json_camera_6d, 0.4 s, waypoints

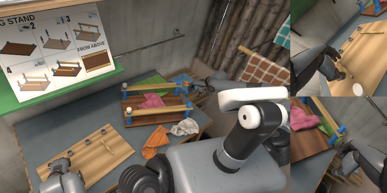R 322 -21 1250, -7 70 71, -63 -59 51, 46, tips 17 16 123, 26 78 124, 6 78 124, -15 78 121. L -345 338 850, -11 59 80, 32 78 -53, 50, tips 16 -13 123, 27 -80 125, 6 -80 125, -16 -80 121. Base. Camera 1730, 7 -70 -71
{"right": {"position": [0.322, -0.021, 1.250], "rotation": [-0.777, 0.410, -0.478, -0.625, -0.588, 0.514], "gripper": 0.046, "thumb": [0.017, 0.016, 0.123], "index": [0.026, 0.078, 0.124], "middle": [0.006, 0.078, 0.124], "ring": [-0.015, 0.078, 0.121]}, "left": {"position": [-0.345, 0.338, 0.850], "rotation": [0.941, -0.198, 0.275, 0.320, 0.784, -0.531], "gripper": 0.050, "thumb": [0.016, -0.013, 0.123], "index": [0.027, -0.080, 0.125], "middle": [0.006, -0.080, 0.125], "ring": [-0.016, -0.080, 0.121]}, "base": [0.000, 0.000, 0.000]}

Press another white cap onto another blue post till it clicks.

{"right": {"position": [0.323, -0.020, 1.250], "rotation": [-0.772, 0.416, -0.480, -0.632, -0.584, 0.510], "gripper": 0.046, "thumb": [0.017, 0.016, 0.123], "index": [0.026, 0.078, 0.124], "middle": [0.006, 0.079, 0.124], "ring": [-0.016, 0.079, 0.121]}, "left": {"position": [-0.341, 0.397, 0.812], "rotation": [0.936, -0.210, 0.283, 0.335, 0.777, -0.533], "gripper": 0.050, "thumb": [0.016, -0.012, 0.123], "index": [0.026, -0.080, 0.125], "middle": [0.006, -0.080, 0.125], "ring": [-0.016, -0.080, 0.121]}, "base": [0.000, 0.000, 0.000]}
